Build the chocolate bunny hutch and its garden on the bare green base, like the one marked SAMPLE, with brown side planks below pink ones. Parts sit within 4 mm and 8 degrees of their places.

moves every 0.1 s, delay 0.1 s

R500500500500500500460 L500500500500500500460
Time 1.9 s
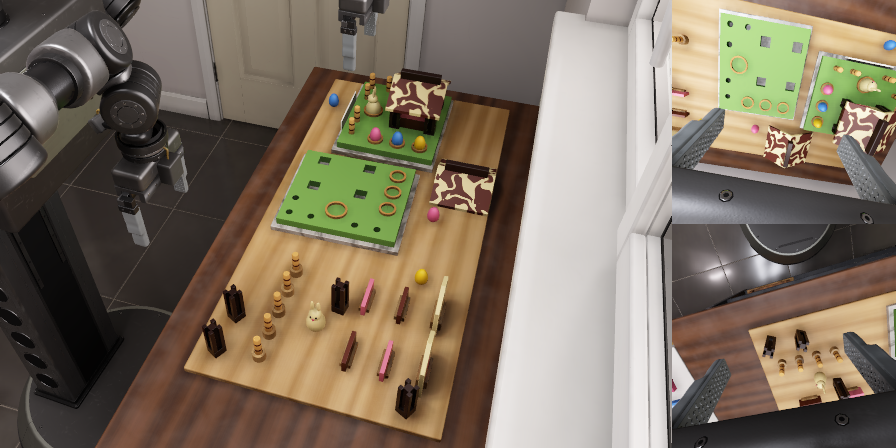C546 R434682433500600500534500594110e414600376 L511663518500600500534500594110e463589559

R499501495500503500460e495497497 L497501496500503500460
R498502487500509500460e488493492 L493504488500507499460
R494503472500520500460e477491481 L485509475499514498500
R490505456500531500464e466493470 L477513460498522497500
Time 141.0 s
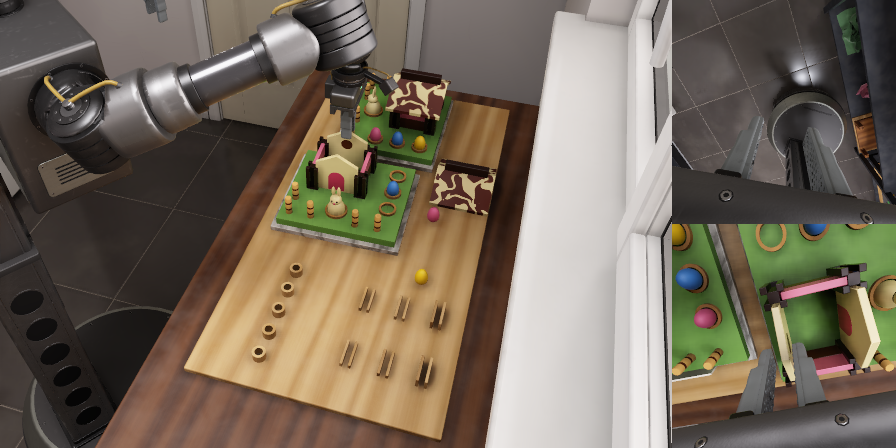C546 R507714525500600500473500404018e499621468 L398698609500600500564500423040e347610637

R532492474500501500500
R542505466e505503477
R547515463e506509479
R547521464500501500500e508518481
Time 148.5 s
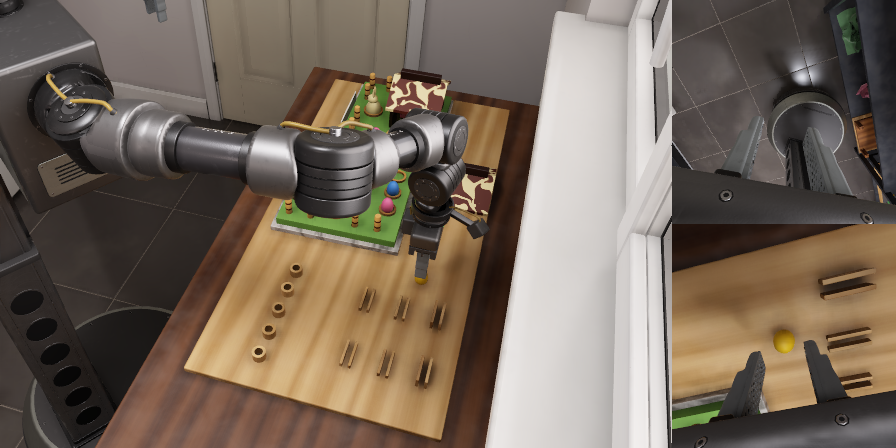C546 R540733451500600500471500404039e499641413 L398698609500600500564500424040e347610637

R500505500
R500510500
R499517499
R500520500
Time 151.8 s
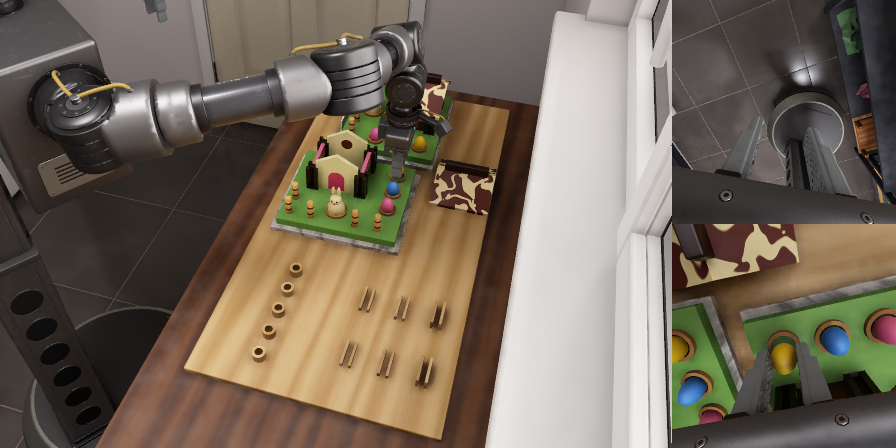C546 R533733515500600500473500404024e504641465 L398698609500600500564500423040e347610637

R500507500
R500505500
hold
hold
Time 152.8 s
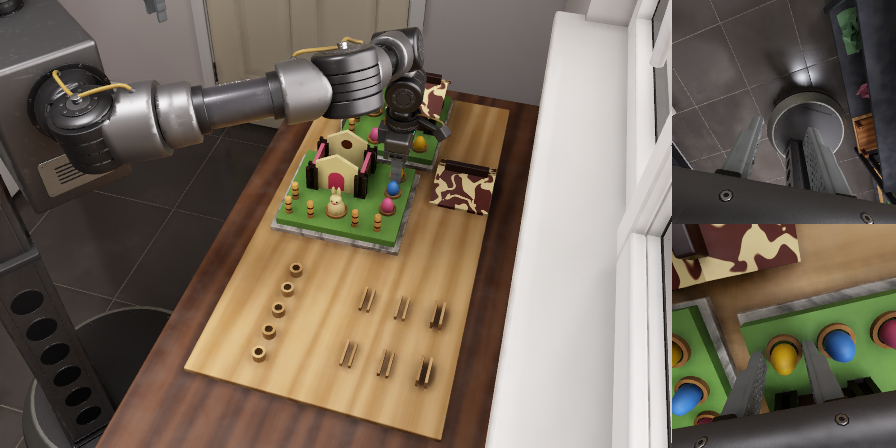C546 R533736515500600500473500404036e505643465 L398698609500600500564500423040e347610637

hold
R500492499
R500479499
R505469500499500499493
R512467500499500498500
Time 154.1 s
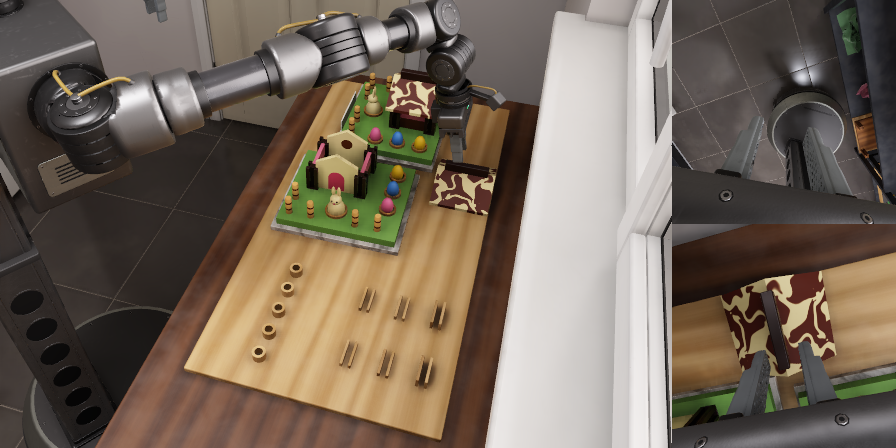C546 R565722514521598493470500405029e499643485 L398698609500600500564500423040e347610637

R510508500499500497500
hold
R501502500
hold
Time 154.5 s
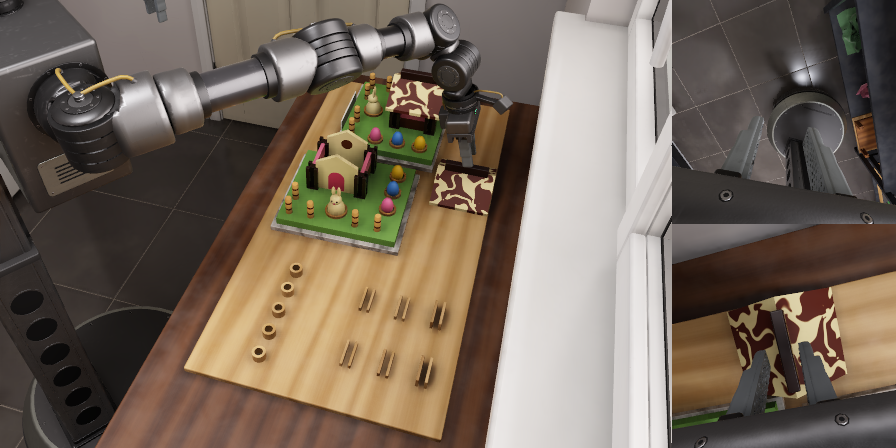C546 R569725514524597492470500405029e496649491 L398698609500600500564500423040e347610637

hold
R500507500
R499513500
R499517499500499500500
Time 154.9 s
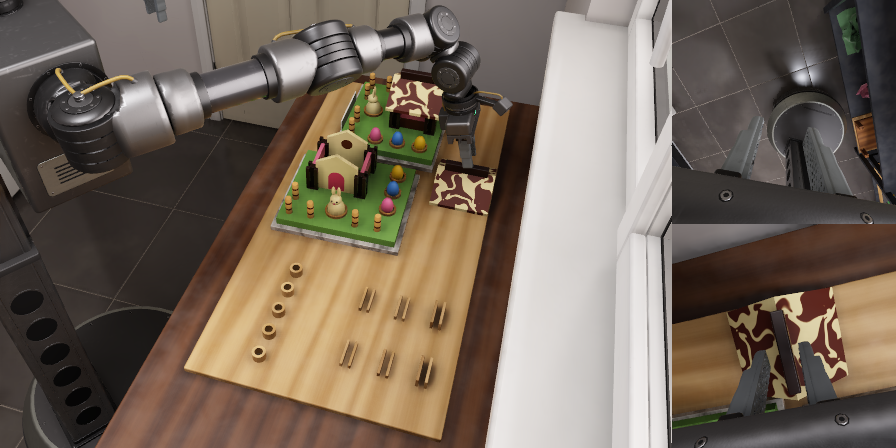C546 R569726514524597492470500405029e496650491 L398698609500600500564500423040e347610637

R500515499500499500482
R500510499
hold
hold
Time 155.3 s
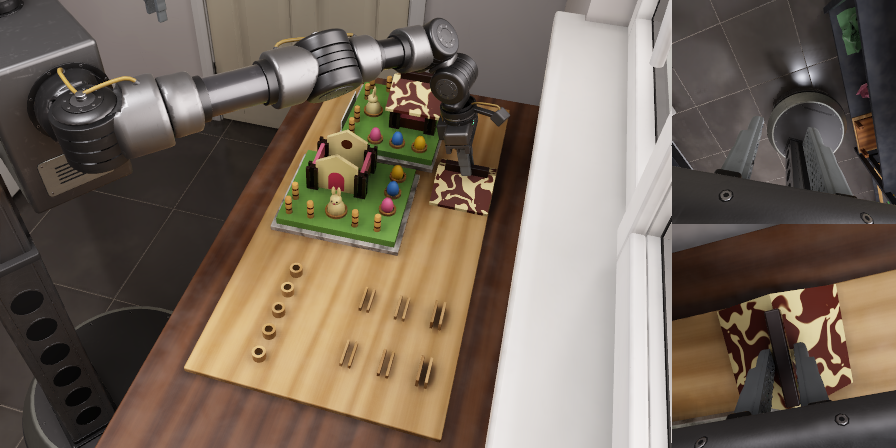C546 R569731514524597492471500404015e496654491 L398698609500600500564500423040e347610637

R500497500
R500485500
R499470499500501500497
R493459492500506499497
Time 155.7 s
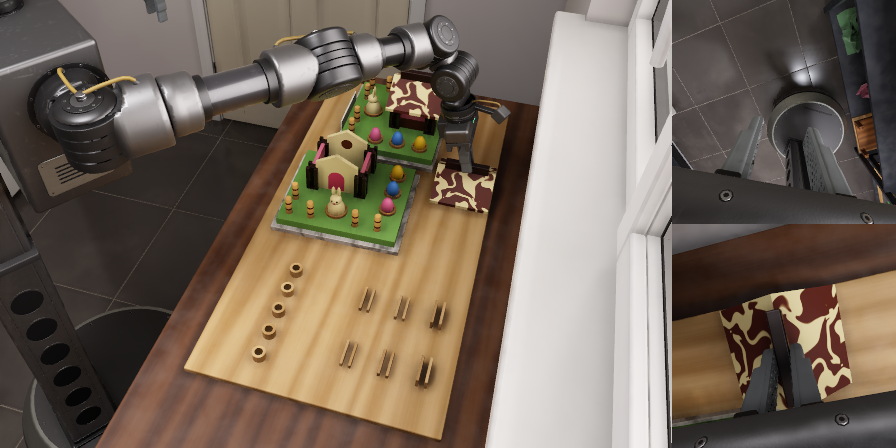C546 R569729514524597492471500404014e496653491 L398698609500600500564500423040e347610637

R483455483500511500500
R471456472500519500500
R462459466500525500500e509451443
R453465465500531500500e503454449
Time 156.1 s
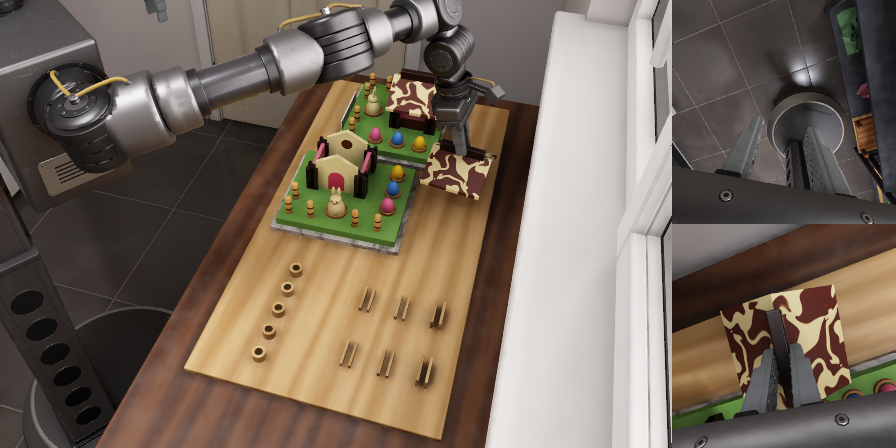C546 R562713507523597488454500411013e500637479 L398698609500600500564500423040e347610637

R447469468500535500500e495452462
R440473477500540501500e489455476
R436477487500543501500e485457490
R434481501500544501500e482462505
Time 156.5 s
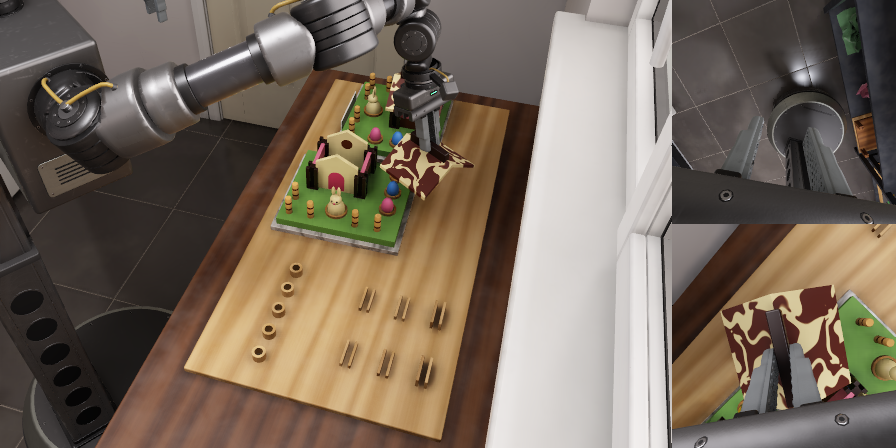C546 R542701496516597480419501441013e499619463 L398698609500600500564500424040e347610637

R435484512499544501500e481467515
R439490525499542501500e484479524
R443494534499540501500e485486529
R451501538500534501500e490496530
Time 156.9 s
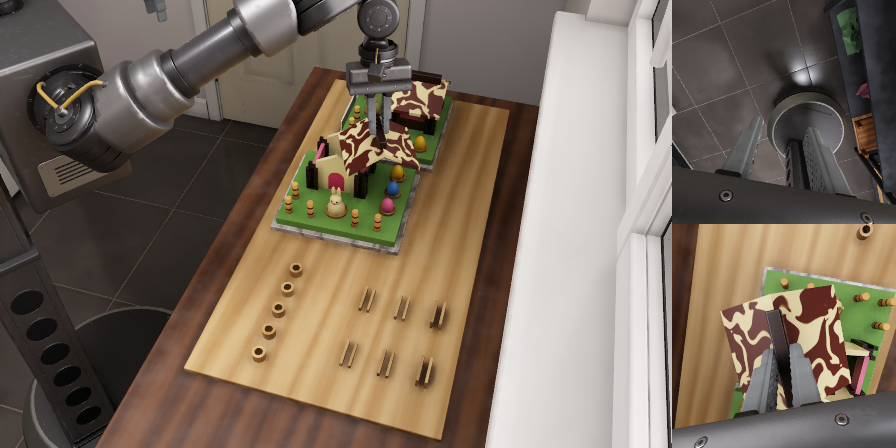C546 R518695502503597474400501494013e493606466 L398698609500600500564500424040e347610637

R461506535500527501500e494503526
R475510525500517501500
R487511514500510501500
R495507506
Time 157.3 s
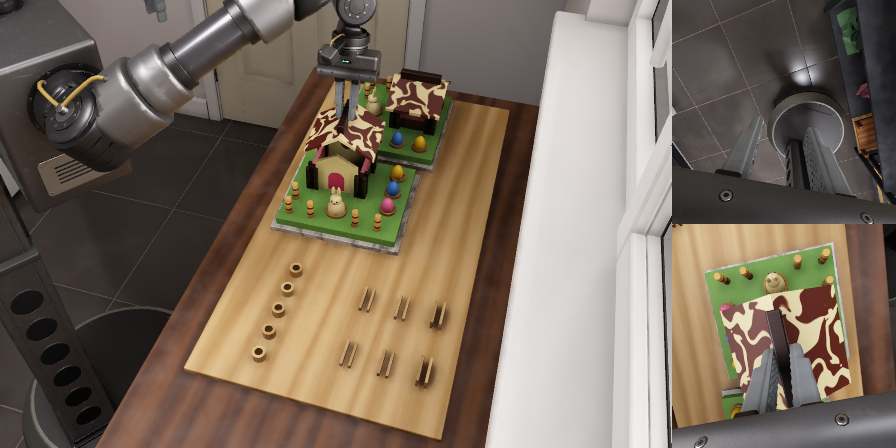C546 R505698514494597475403501525013e490607476 L398698609500600500564500423040e347610637

hold
R499500500
hold
hold
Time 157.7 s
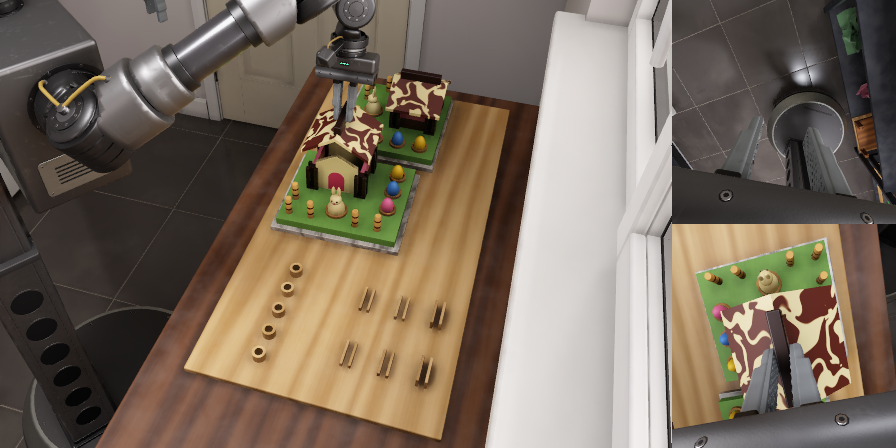C546 R504699515493597475404500528013e491608477 L398698609500600500564500423040e347610637

R500504500
R500510500
R499519500
R499524500
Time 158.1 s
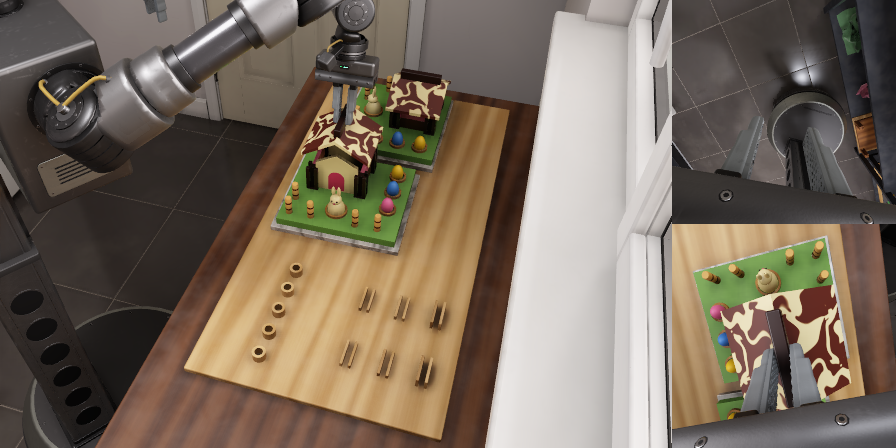C546 R504702515493597475404500528013e491609477 L398698609500600500564500423040e347610637

R499523499
R500517500
R500511500
R500507500
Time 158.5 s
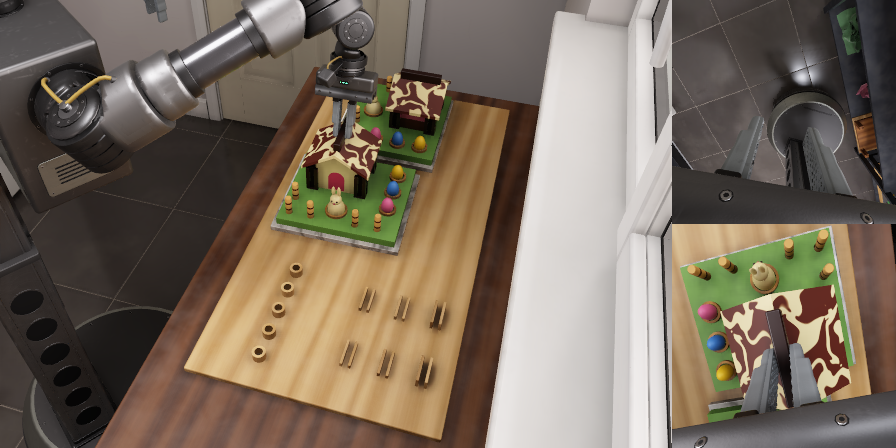C546 R504710515493597475404500528013e494615478 L398698609500600500564500423040e347610637

hold
R500501500
hold
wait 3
R500501499
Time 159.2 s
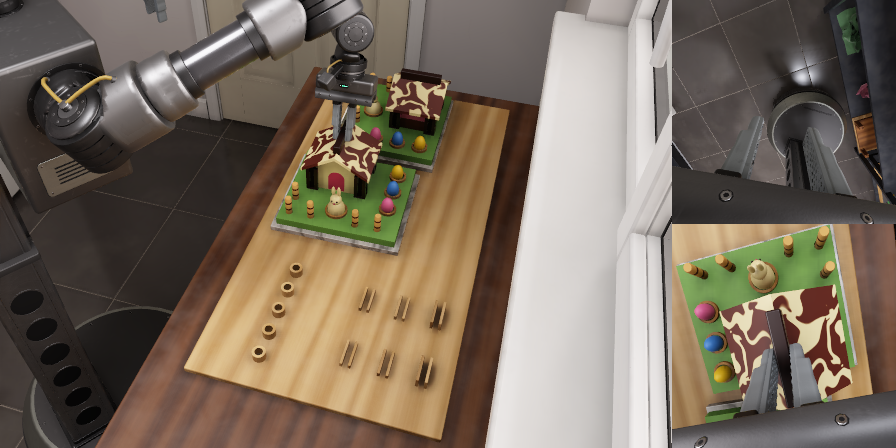C546 R504711515493597475404500528014e494616478 L398698609500600500564500423040e347610637

hold
hold
R500501499500500500511
hold
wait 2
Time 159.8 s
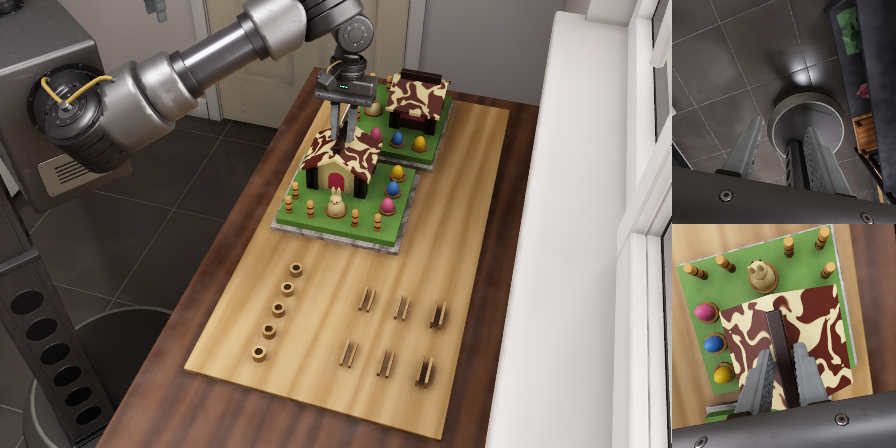C546 R504712514493597475404500528025e494616478 L398698609500600500564500423040e347610637

R500495500
R500487500
R496478502501499500516
R487470506503498500500e491477493
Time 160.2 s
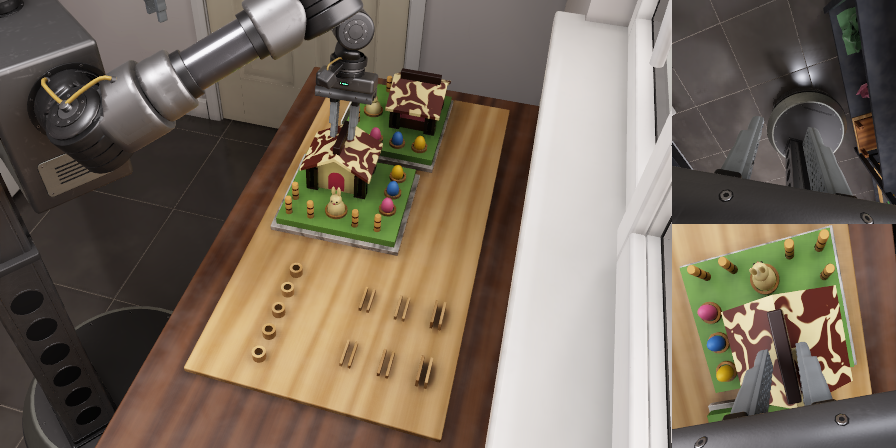C546 R504709514493597475404500528032e494615478 L398698609500600500564500423040e347610637

R473469512505496499500
R459471519508494498500
R448476524510493498500
R444481526511493498500
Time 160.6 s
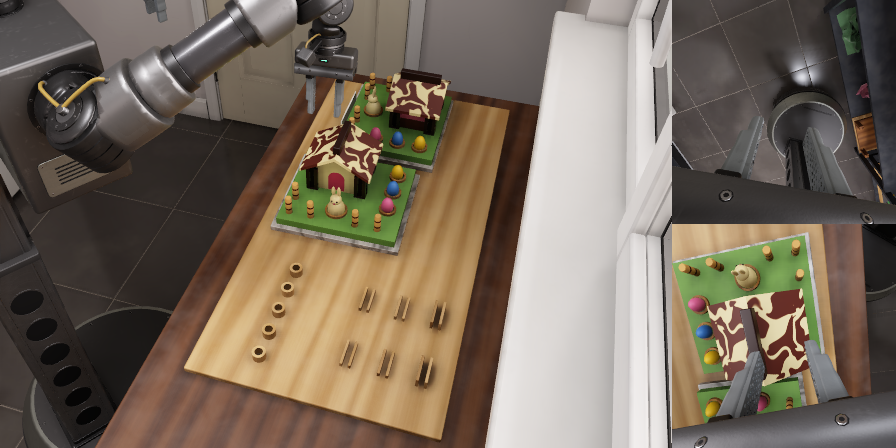C546 R492698520496598482402500522041e491607475 L398698609500600500564500423040e347610637

R445487525511493498500e492487501
R450491522510493499500
R460494518508495500500
R473497512506497500500
